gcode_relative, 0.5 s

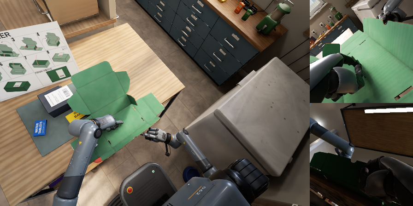R 403 -105 784, 70 66 -26, 19 18 96, 0, tips 35 78 94, 29 104 123, 6 40 65, -13 37 59. L 534 31 806, 0 -8 -100, -5 100 -8, 0, tips 35 -77 94, 30 -110 121, 6 -40 64, -13 -38 59. Base. Camera 310 90 1645, 23 -38 -89, -57 -80 20

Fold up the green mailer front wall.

T1 G91 G1 X27.8 Y-6.8 Z18.8 A-16.2 B16.9 C-7.6 S0.0
T1 M100 (index) 0.7 3.1 -2.1
